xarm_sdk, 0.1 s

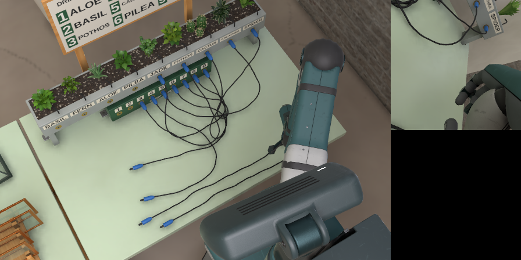R 368 -284 79, -6 -38 -92, 96 -29 6, 14, tips 17 26 106, 18 67 107, 7 43 74. Base. Camera -135 363 1684, 36 -20 -91, -50 -87 -1
arm.set_servo_cartesian([368.0, -284.0, 79.2, 176.2, 22.2, 71.7])
arm.set_gripper_position(124)
arm.move_thumb(17.0, 26.3, 106.3)
arm.move_index(17.7, 67.3, 107.4)
arm.move_middle(6.7, 43.3, 73.6)
base.move(0.0, 0.0, 0.0)

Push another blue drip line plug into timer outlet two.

arm.set_servo_cartesian([347.7, -305.6, 50.7, 178.2, 30.8, 77.6])
arm.move_thumb(16.6, 25.9, 106.2)
arm.move_middle(6.7, 43.3, 73.7)
base.move(0.2, 0.0, 0.0)
